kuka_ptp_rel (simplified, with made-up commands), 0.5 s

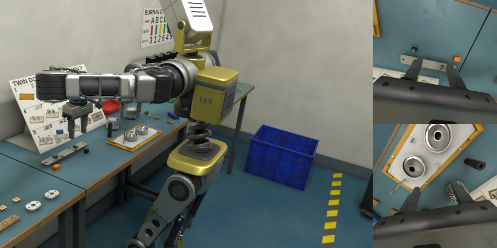R joints 63 47 -79 117 -110 90 -77, 372 -165 85, 0 0 -100, 57 82 0, 70. L joints 91 50 -104 118 -96 78 -113, 380 186 122, 1 0 -100, 2 100 0, 54. Torso joints 440. Base. Camera -421 1151 713, 33 -86 -38, -90 -41 13

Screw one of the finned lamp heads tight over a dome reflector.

R: PTP_REL {A1 4.38, A2 -9.35, A3 -1.93, A4 -19.11, A5 1.82, A6 -2.37, A7 -34.41}
